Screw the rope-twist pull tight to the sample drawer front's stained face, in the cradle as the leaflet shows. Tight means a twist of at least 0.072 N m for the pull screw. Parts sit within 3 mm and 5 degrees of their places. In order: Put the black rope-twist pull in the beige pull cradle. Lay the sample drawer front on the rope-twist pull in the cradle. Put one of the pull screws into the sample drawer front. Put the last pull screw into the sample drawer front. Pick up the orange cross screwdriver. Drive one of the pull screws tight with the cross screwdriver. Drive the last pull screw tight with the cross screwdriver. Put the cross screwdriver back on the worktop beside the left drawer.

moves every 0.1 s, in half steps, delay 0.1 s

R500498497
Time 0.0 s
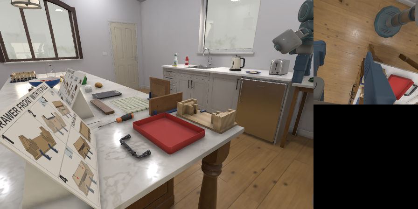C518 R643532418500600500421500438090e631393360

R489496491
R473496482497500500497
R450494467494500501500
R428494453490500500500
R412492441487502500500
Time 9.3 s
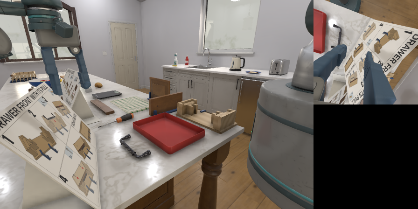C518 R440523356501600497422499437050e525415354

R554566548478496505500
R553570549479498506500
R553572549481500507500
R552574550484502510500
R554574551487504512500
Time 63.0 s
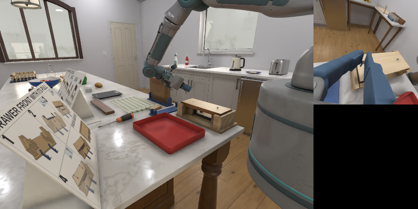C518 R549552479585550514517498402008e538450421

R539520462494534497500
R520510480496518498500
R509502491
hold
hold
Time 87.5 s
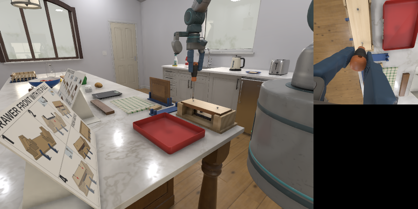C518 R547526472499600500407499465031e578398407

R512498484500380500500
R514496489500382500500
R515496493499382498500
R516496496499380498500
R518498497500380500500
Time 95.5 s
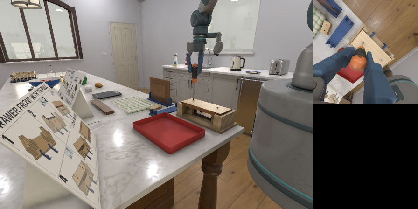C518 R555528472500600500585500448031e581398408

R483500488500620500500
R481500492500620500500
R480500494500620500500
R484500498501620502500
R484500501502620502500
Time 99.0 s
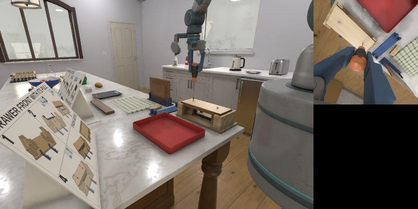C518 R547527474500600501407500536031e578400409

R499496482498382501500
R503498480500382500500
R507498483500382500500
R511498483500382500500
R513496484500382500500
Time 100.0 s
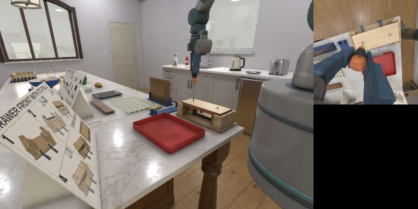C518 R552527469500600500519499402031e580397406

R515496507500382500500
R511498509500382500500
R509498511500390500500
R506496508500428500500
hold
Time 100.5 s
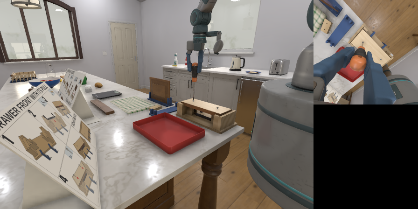C518 R555527472501600500593499465031e581397407

hold
R500496494503500501500
hold
R499498496500498500500
R499498498
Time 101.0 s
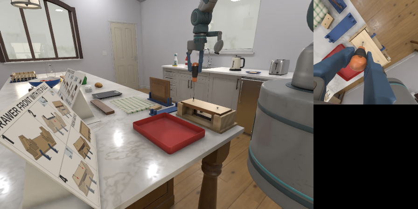C518 R555527472500600500595500470031e582397407

hold
hold
R502496499
R501498502
R501506502
R499510498500508500500
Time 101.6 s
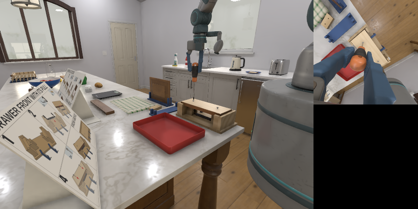C518 R555527472500600500595500470031e581398408

R498508492500548500500
R494502487500594500500
R488500484502616499500
R486500488500620500500
R482500490500622500500
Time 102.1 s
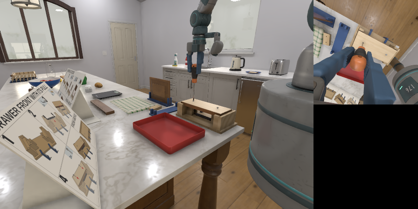C518 R554528471500600500566500425031e581398408

R481500494500622500500
R480500496502622501500
R484500501502622502500
R485500505502622502500
R487500510501620502500
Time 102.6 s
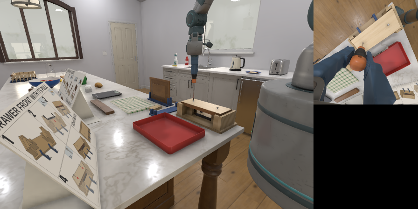C518 R549528470501600500464500407031e578399408

R489500512501620502500
R493500516501622501500
R499500513503622502500
R502500513504622501500
R505500513504620500500
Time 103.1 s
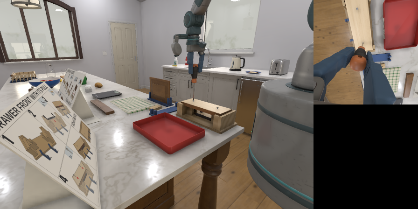C518 R547528474500600499401500489031e577401410

R508500513502620500500
R511500513502622499500
R513500510502622499500
R514500503504620499500
R516500501504620498500
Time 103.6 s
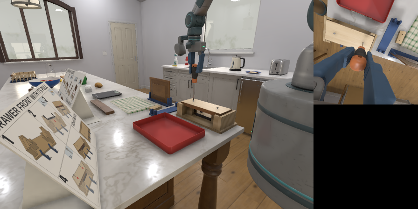C518 R549528478500600499445501583031e578402412

R519500496503620499500
R515500494502614498500
R510500493502574498500
hold
R504502499500504500500
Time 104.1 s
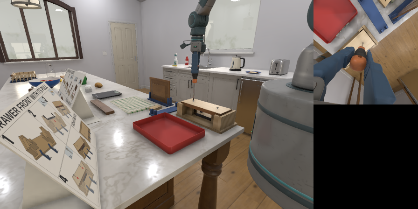C518 R553528477500600500537500593031e580401411

hold
hold
R500492496502488499500
R495486498501472497500
R490486502499436498500
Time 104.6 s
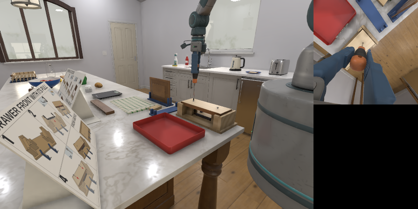C518 R553528478499600500537500593031e581401411

R487492498500404500500
R485498495500386502500
R484496492500382502500
R484496488500382502500
R487496485499382502500
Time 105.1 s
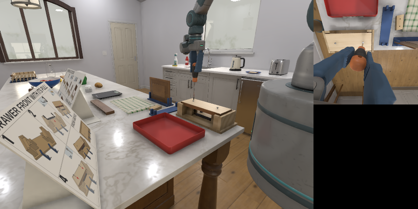C518 R550527477500600500457500590031e579401411

R487498480500382500500
R490498479500382500500
R495496478500382500500
R499496482498382501500
R503496482498382500500
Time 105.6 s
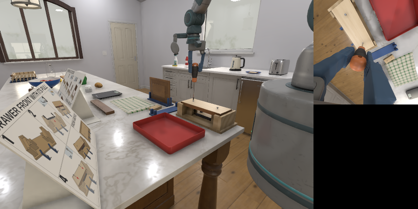C518 R547527473500600500400500506031e578399409

R508496485498382502500
R512496485499382502500
R513498484500382500500
R514498489500382500500
R515498490500382500500
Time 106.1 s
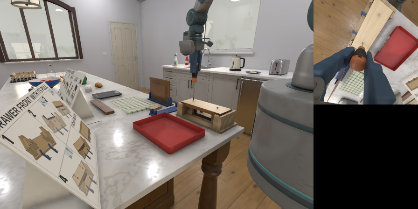C518 R549527470499600499446499416031e579398407

R517496494500382500500
R518496499500382500500
R516496503500382500500
R515498506500380500500
R514498508502380501500
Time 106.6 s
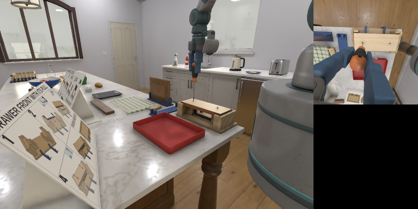C518 R553527470500600499548499412031e581397407

R511496509502390501500
R502496503502430499500
R500496500502472499500
hold
hold
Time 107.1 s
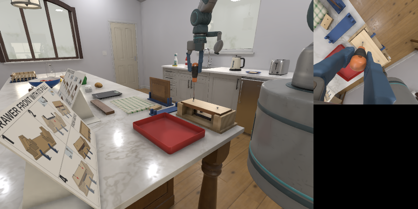C518 R555527472501600500595499468031e581397407

R500498500500500500500
R499500503
R498506501
R499510496500508500500
R497506491500548500500
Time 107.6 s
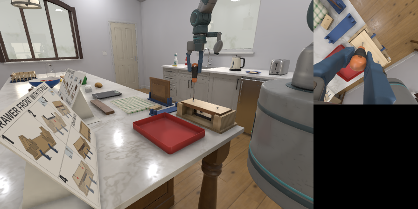C518 R555528473501600500595499469031e581398408

R491500488500592500500
R488500486500616500500
R486500488500620500500
R483502489502620501500
R482502491502620501500
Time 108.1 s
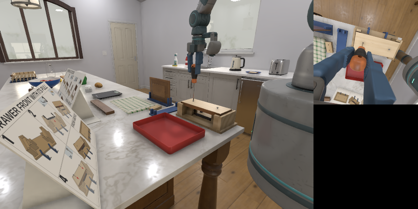C518 R553528470501600500547499412031e580398408

R480500499500620500500
R482500503500622502500
R485502507500622502500
R487502505503620503500
R492500510502620503500
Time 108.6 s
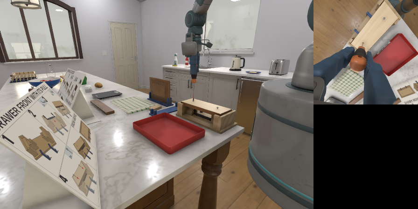C518 R548529471501600499444500417031e578399408

R492502514501620501500
R498500515501620503500
R499502515502620501500
R503502512504620500500
R505502511504620500500
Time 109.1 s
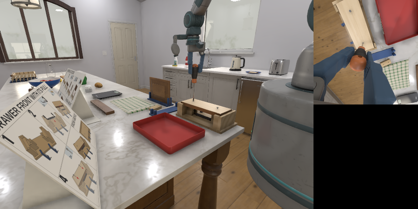C518 R547529475500600499401500511031e577401411

R512502511503622501500
R514500508503622501500
R515502505503620500500
R516502501503620499500
R516502498503620499500
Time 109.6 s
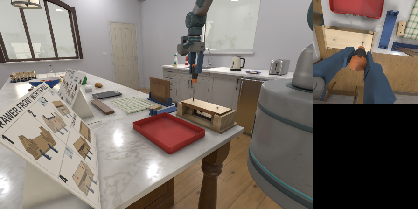C518 R550529478500600499463501593031e578402412

R515502494502614498500
R512502493502574500500
hold
hold
hold
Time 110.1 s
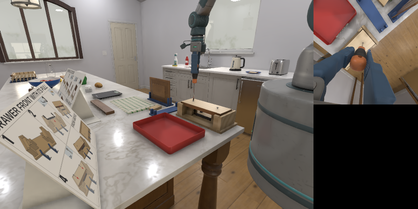C518 R553529477500600500538500593031e580401412

R499494498500490500500
R497488499500474500500
R490486497502438499500
R486490496502404499500
R483496495500384500500
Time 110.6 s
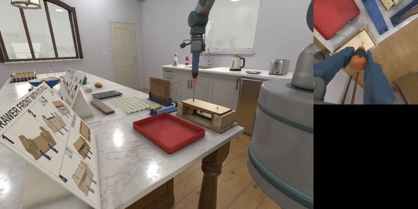C518 R552527478500600500517500598031e580400411

R486498494498382502500
R487498487500382502500
R487496485499382502500
R487496480500382500500
R490496479500384500500
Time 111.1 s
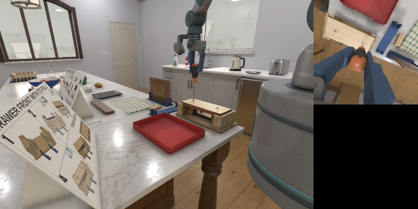C518 R548527476500600500423500564031e578400410

R494496480498382501500
R499496482498382501500
R505496484498382502500
R509498481500382502500
R511498483500382500500
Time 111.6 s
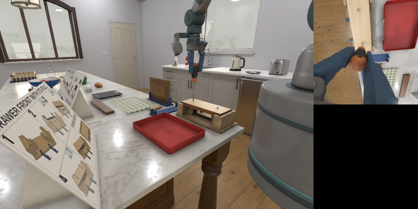C518 R547527472500600499407499464031e578399408

R514498485500382500500
R514496489500382500500
R516496492500382500500
R518496496500382500500
R516496500500382500500
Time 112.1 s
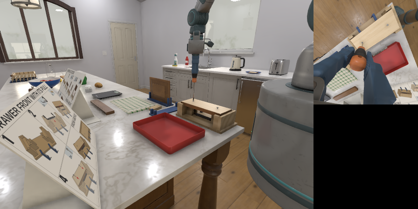C518 R551527469500600499486499401031e580397406

R516498503500382500500
R515498506500382500500
R511498508500382500500
R508496507503388500500
R505496504503428500500
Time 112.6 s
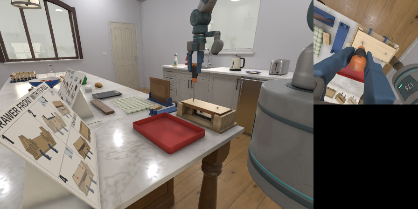C518 R554527471500600499580499440031e581397407

hold
R500496500500496500500
hold
hold
R499498498
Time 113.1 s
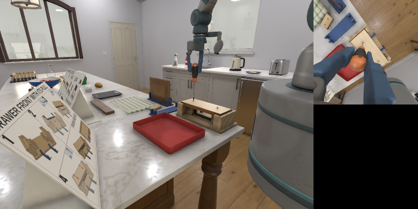C518 R555527472500600500595500469031e581397408

R498500501
R498506501
R499510498500506500500
R497506492500546500500
R495502487501592502500
